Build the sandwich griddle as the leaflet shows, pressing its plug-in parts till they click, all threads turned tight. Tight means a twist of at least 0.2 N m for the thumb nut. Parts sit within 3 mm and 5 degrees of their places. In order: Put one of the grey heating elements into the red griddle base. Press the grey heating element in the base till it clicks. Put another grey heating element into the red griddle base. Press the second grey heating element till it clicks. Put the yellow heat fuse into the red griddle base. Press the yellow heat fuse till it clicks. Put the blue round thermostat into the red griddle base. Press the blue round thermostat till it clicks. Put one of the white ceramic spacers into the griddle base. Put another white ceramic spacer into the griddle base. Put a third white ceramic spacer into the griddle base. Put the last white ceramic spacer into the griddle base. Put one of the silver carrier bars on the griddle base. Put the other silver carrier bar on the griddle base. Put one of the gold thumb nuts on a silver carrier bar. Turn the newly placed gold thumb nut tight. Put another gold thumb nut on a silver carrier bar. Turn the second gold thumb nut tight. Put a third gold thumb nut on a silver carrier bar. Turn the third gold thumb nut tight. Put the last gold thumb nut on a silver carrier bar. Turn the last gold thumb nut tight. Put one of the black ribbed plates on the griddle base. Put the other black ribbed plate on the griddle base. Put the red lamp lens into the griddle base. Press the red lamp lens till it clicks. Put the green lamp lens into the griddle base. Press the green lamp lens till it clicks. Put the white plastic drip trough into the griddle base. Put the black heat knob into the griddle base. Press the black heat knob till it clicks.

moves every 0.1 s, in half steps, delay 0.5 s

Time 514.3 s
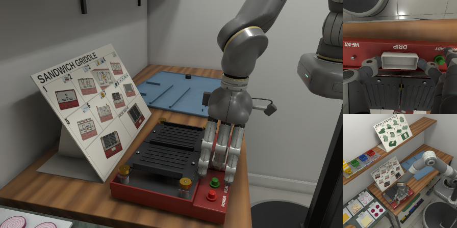C525 R535592395497600500471499404075t500450676i530599675m500547678r470595676e589448432

Rt500506499i500499500m500492499
R500500500t500499500i500501500m500499500
Rt500498500i500501500m500501500
Rt500497500m500502500
Rt500497500i500499500m500504500
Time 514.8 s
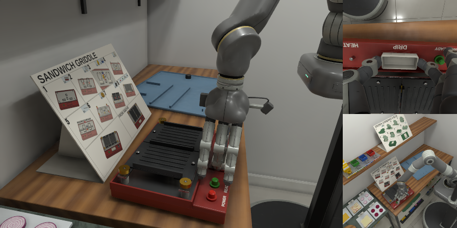C525 R535593395499600498471498404075t500449676i530599675m500547678r470595676e588448432

Rt500497500
Rt500498500i500506496r500507497
Ri500515491r500518490
R500494500i500516490r500520488
R500484500i500515489r500518488
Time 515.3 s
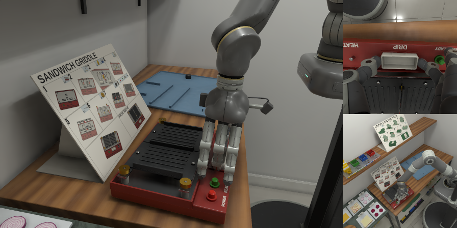C525 R535593395499600498471498404080t500447676i530600675m500550678r470595676e588448432

R501468502i500511491r500513491
R501450502i500508493r500509493
R500448500i500505496
R500462500i500503498
R500478500r500501499
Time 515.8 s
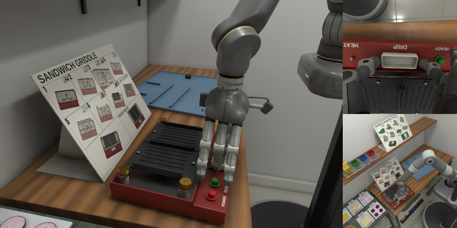C525 R535592395499600498471498404084t500445676i530614666m500552678r470612666e589447433

Rr500501499
hold
hold
Ri500501499
R500500506500502500500t500508500m500492500
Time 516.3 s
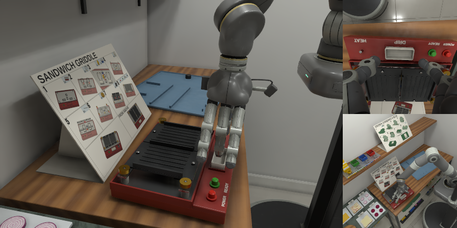C525 R535581395499600498471498404085t500444676i530625657m500552678r470624658e594442437

R499500518500504500500t500512500m500488500
R497500541500508500500t500512500m500488500
R497498567500514500500t500512500m500488500
R496498592500518500500t500512500m500490500
R495498612500522500500t500503499i500501499m500496499r500499501
R495500621500524500500t500502500m500498500r500500499
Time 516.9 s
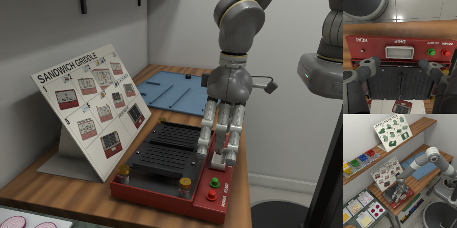C525 R535580397499600498470498405073t500450676i530623658m500546678r470625657e594442437

R494500623500524500500t500502500m500497500r500499500
R494498623500524500500t500506499i500499500m500492498r500497503e506488539
R496498623501526498500t500501500i500502498m500499500r500501500
R496500623502526501500t500504499i500502498m500495499r500499501
R494500623502524501500t500501500i500505495m500502501r500501499
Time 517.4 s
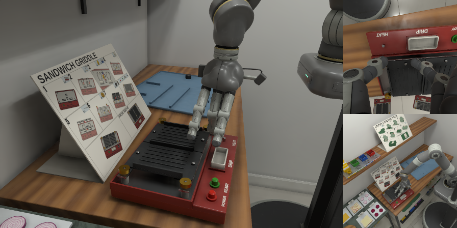C525 R534580419498600498455498411049t500462676i530623659m500534678r470624657e596437448

R494498623500524500500t500503500i500504497m500497500r500500499
R494498623500526500500t500500501i500505496m500503501r500502498
R494500623502526499500r500501499
R494500623502524499500
R494500623500524500500
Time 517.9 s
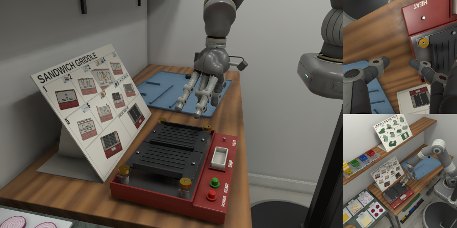C525 R532580453498600498435497424040t500465675i530620661m500529677r470623659e597435460

R496500625500526500500i500502498
R494500623502524501500e479514534
R493498620502524501500e476516535
R495498621502526501500e477518541
R496500625500526500500e476522545
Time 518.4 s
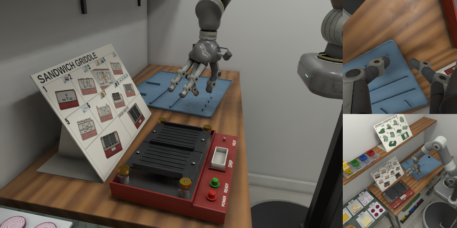C525 R531580487498600499419498441042t500466676i530623658m500532678r470625657e593436472

R496500625499524502500
R494500623501524502500
R495500621502524501500
R494500623500524500500
R494500623500526500500
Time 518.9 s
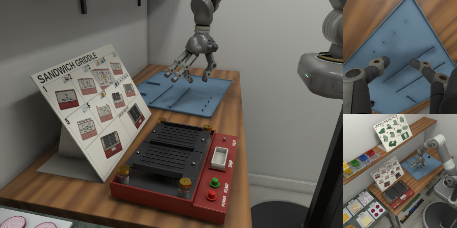C525 R529580521498600499407498463043t500466676i530623659m500532678r470625657e587441484

R496498623502526501500
R495498621501524502500
R495500621501524502500e478554560
R495506621501524502500
R494514616501522502500
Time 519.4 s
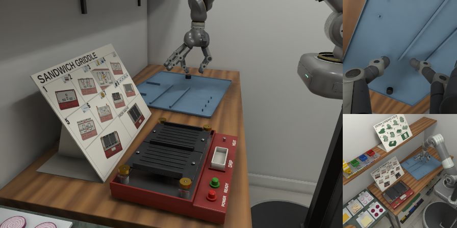C525 R528580555498600499401498485043t500466676i530623659m500532678r470625657e580451499

R496528600500518500500
R497546574500512500500
R496550547
R498540524
R499522510503500503500
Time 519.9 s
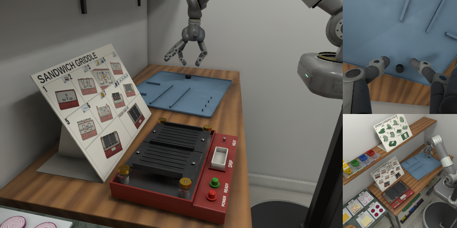C525 R526580589497600500400497509043t500466676i530623659m500532678r470625657e574467517

hold
R500500500
hold
hold
R501512498
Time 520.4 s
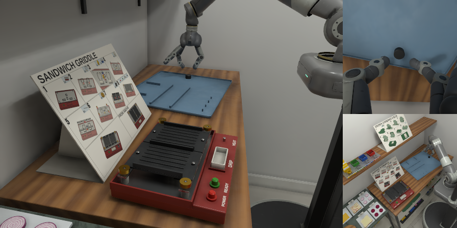C525 R526591604497600500401497516043t500466676i530623659m500532678r470625657e573480527

R501526498
R500538500
R500542500
R501536498
R501528498
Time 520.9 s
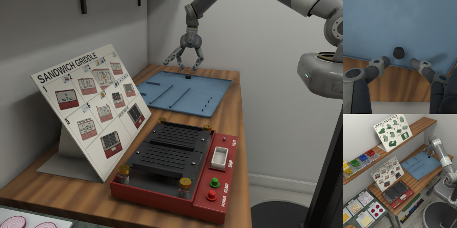C525 R526593604496600501401496516043t500466676i530623659m500532678r470625657e573480527

R500516500
hold
hold
Rt500504500i500502498m500496500
Rt500505500m500495500
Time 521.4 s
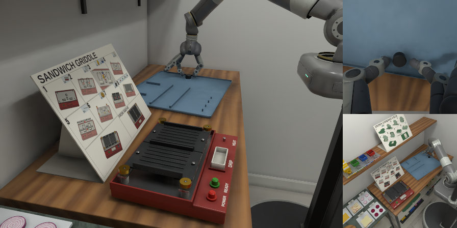C525 R526602604497600500401497517043t500466676i530623659m500532678r470625657e571485529

Rt500505500
R498502499t500505500m500495500
Rt500505500m500495500
Rt500505500m500495500
Rt500505500m500495500
Rt500504499i500502498m500493498r500498502
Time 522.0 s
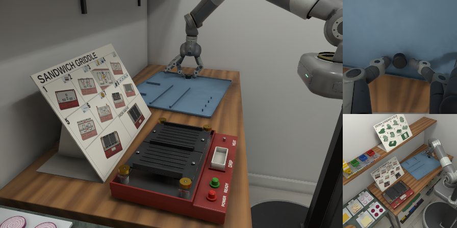C525 R526602604497600501401497517035t500469676i530622659m500528678r470624657e571486529

Rt500509496i500498502m500485494r500494505
Rt500514495i500494505m500478491r500493506
Ri500492506r500492506
Rt500514495i500492506m500479492r500492506
Ri500495504r500492506
Ri500498501r500492505
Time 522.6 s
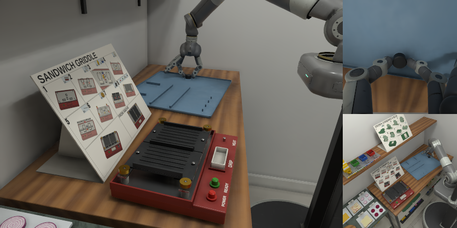C525 R526602604497600501401497517027t500473676i530621660m500523678r470624658e571486529

Rr500492505
R500498500i500499501r500492505
R500488500i500495503r500492505
R501472498i500495503r500492504
R501450488500498500500i500498501r500494503
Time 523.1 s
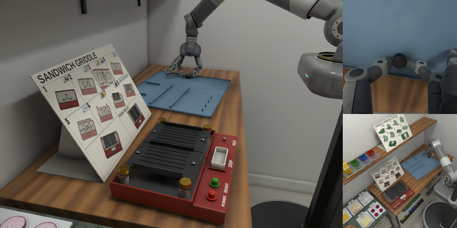C525 R526602604497600501401497516025t500474675i530609670m500523677r470611667e571486529

R503434474500496500500i500498501r500495502e504450470
R505422452500492500500
R507422425501486498500i500497501r500497501
R509440403501476498500
R509464387499466498500i500497501
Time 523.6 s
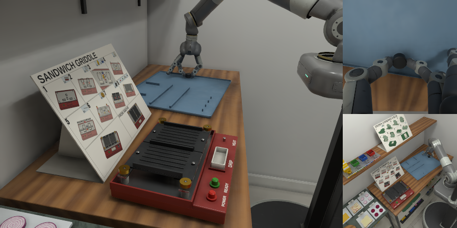C525 R526598604496600501401496516025t500474675i530604672m500523677r470599674e572481527

R511486379499460498500i500496502
R511496375499458498500i500495502
R511500375499458498500
R511500375499458498500e524456442
R511500375499458498500
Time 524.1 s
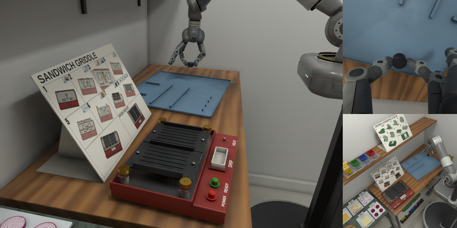C525 R528580582496600501400496497025t500474675i530600674m500523677r470594676e577459511

R512500377499458498500
R512500377499458498500
R512500377498460499500
R510498376498460499500
R512498377499458498500
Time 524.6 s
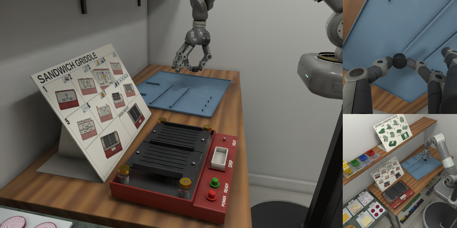C525 R531579551497600500408497462025t500474675i530595676m500523677r470594676e585445495

R512500377499458498500
R510500376498458499500
R510500376498458499500
R512500377498460499500
R512500377498460499500e515490460
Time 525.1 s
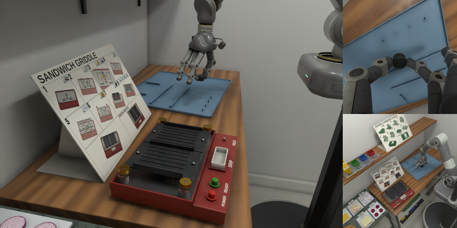C525 R534579517498600499430498429025t500474675i530595676m500523677r470594676e594437483

R512498377498458499500e510492461
R510498376498458501500e507496467
R510500378498460501500e504500468
R511500379498460499500
R512500377498458499500
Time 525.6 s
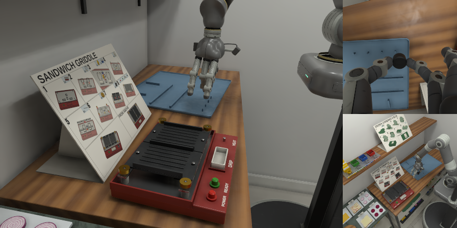C525 R537579482500600498463498407025t500474675i530595676m500523677r470594676e599433472

R511504379496460501500
R509512387496464501500
R508528407498472499500
R506544431498482499500
R503544459
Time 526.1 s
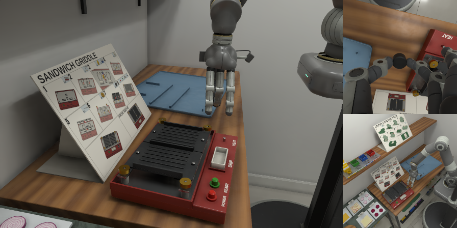C525 R540579448500600497502497400025t500474675i530595676m500523677r470594676e600433462

R501532482498498501500
R501514496
R502504501
hold
hold
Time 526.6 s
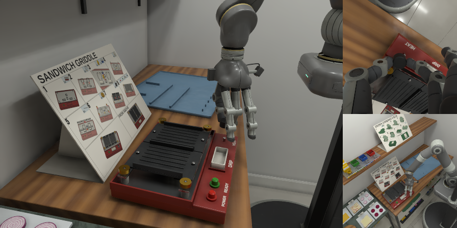C525 R543586422501600496529496404025t500474675i530595676m500523677r470594676e592438454

R499504502
R499508502
R499512502502502501500
R500514500
R501514498500500500500
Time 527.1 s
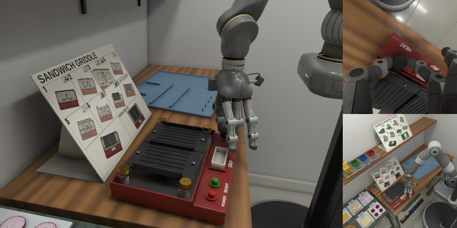C525 R543589421501600495529495404025t500474675i530595676m500523677r470594676e591439453

R499512502
hold
hold
R502500501
hold
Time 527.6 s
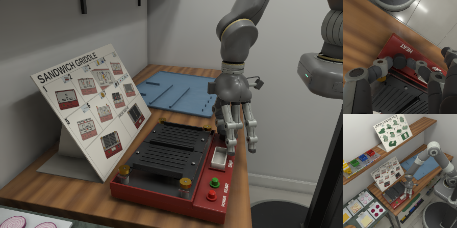C525 R543593421501600496528496404025t500474675i530595676m500523677r470594676e589441452

hold
hold
Rt500507498m500489496
Rt500500499m500499500
Rt500498500m500501500
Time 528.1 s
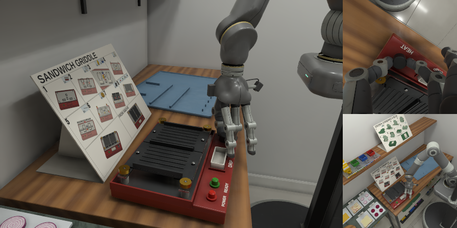C525 R543593421501600496528496404025t500474675i530595676m500523677r470594676e588441452

Rt500497500m500502500
Rt500497500m500503500
hold
Ri500505497m500503500r500506497
Ri500516491r500518491
R500494500t500499501i500517490m500502500r500520489
R500482500i500520487r500518488
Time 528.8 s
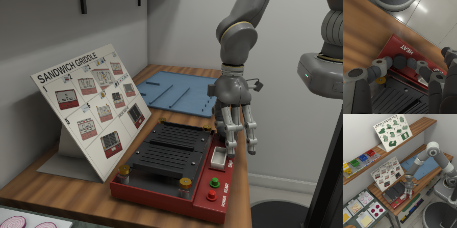C525 R543593421501600496528496404031t500471675i530595676m500525678r470594676e588441452

R500476500i500515490r500512491
R500474500i500510492r500509492
R498480499502500499500i500505496r500506495
hold
Rr500504496
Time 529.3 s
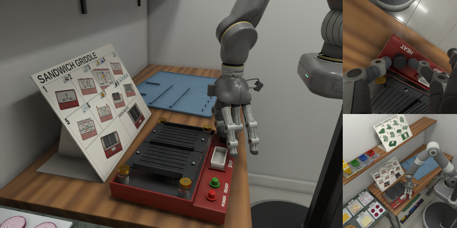C525 R543592421501600496528496404037t500469676i530614665m500529678r470614665e589440452

Rr500502498
Rt500505500m500495500
hold
Rt500505500m500495500
Rt500505500m500495500
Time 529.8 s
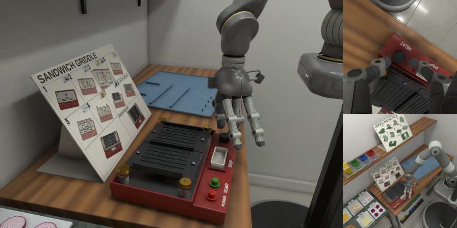C525 R543588421501600497528497404037t500469676i530625657m500529678r470623658e592438453

Rt500505500m500495500
Rt500505500m500495500
Rt500505500m500495500
Rt500505500m500495500
Rt500505500m500495500
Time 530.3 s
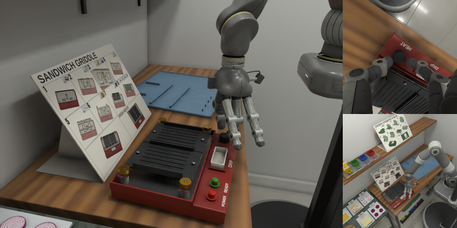C525 R543588421501600497528497404027t500474676i530625657m500524678r470622659e592439453

Rt500505500m500495500
Rt500505500m500495500
Rt500505500m500495500
Rt500505500m500495500
Rt500505500m500495500
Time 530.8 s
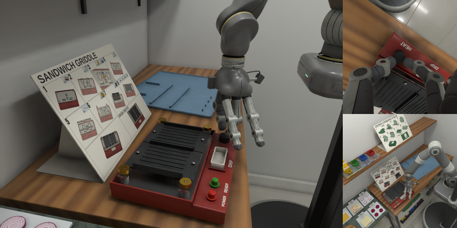C525 R543588421501600497528497404013t500481676i530625657m500517678r470622659e592439453

R500502500t500503499m500496498
R500508500t500510496i500497502m500484493r500499500
R500514500t500506497i500492507m500491496r500491507
R500518500t500503499m500495499r500493506
R502522499t500502499i500492506m500496498r500499501
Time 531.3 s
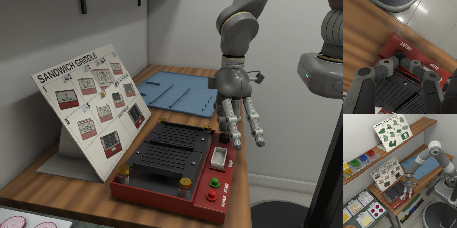C525 R543588421501600497528497404000t500488676i530625657m500510678r470622659e592439453

R502528501t500509496i500497502m500484492r500504497
R502534499t500518492i500498502m500471484r500502498
R502536499t500521490i500493505m500465480r500498501
R503538497r500496503
Ri500493505r500499501
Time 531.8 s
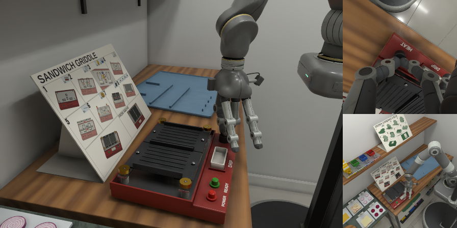C525 R542589422501600497528497404000t500490675i530618663m500508678r470612668e590439452

Ri500495503r500500499
Rr500499500
Rr500499501
R503532497i500497501r500493504
R503522497i500497502r500494503
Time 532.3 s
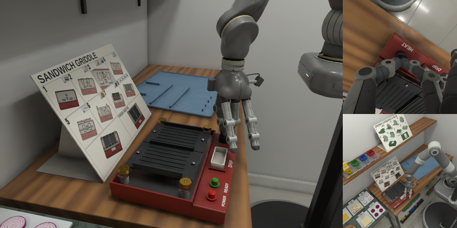C525 R542590422500600497528498404000t500492673i530609670m500508677r470608670e590440452

R503508497t500517492i500499500m500470483r500498501
R503492497t500504498i500510494m500487493r500511493e510494503
R503480497t500489501i500515490m500508500r500519487e515488504
R500474500t500484502i500516489m500515501r500518486e517486507
R499470502i500512491
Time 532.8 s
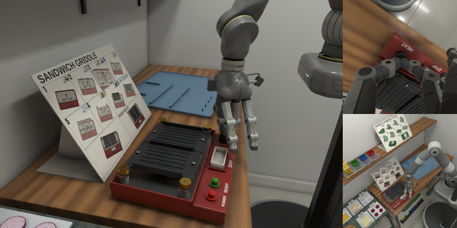C525 R542590422500600498528498404000t500491673i530603673m500508677r470604672e590440452

R500460500i500509492r500506495
R500458500
R500466500i500504496
R500482500i500505496m500501500
Ri500503497
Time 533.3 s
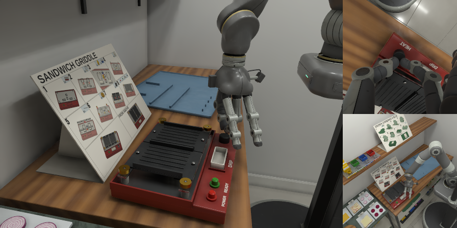C525 R543584421501600497528497404017t500479675i530620661m500519677r470622659e595437453

R500500500i500503497
Ri500501499
hold
R499494502t500497500m500503500
R497484505
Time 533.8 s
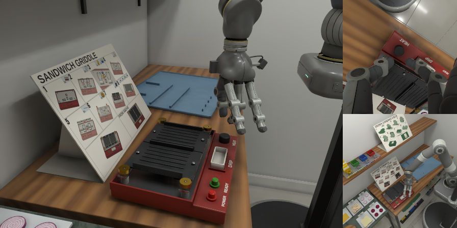C525 R543577421501600497528497404025t500475676i530624658m500523678r470625657e600434455

R491462510t500498500m500502500
R486438515
R476422529
R462416548502500501500
R451430559t500492500m500508500
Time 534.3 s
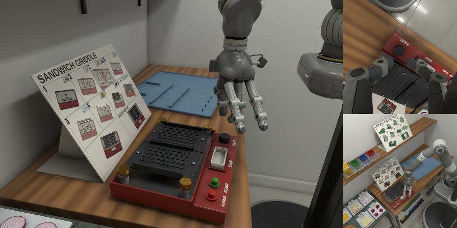C525 R542575422501600497528497404029t500473676i530625657m500525678r470625657e601433456

R446458562504500501500t500483500m500517500
R453482554t500476500m500523500
R469496537504500499500t500473500m500526500
R484500521t500472500m500527500
Rt500475500m500527500
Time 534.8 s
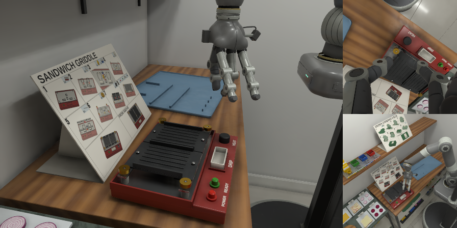C525 R533555433500600497529497404038t500469676i530625657m500530678r470625657e609429462

R499502502t500471499m500527499
Rt500472498m500524499
Rt500480499
Rm500507500
Rt500497500
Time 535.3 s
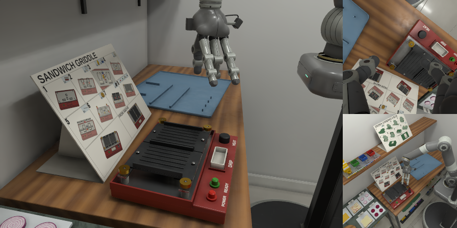C525 R526553441500600500529499404108t500435677i530625657m500566679r470625657e606430464

hold
hold
hold
hold
hold
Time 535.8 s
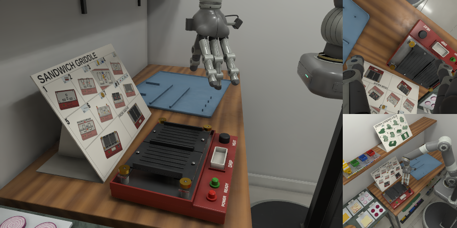C525 R527554441500600500529500404152t500407676i530625657m500591678r470625657e606430463

hold
hold
hold
hold
hold
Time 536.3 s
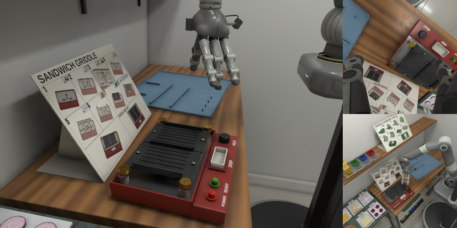C525 R527554441500600500529500404152t500407676i530625657m500591678r470625657e606430463

hold
hold
hold
hold
hold
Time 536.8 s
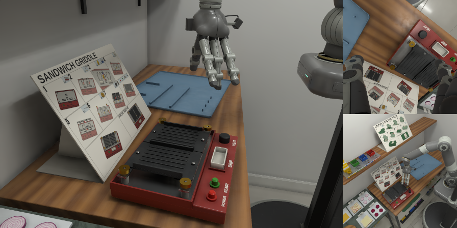C525 R527554441500600500529500404152t500407676i530625657m500591678r470625657e606430463

done
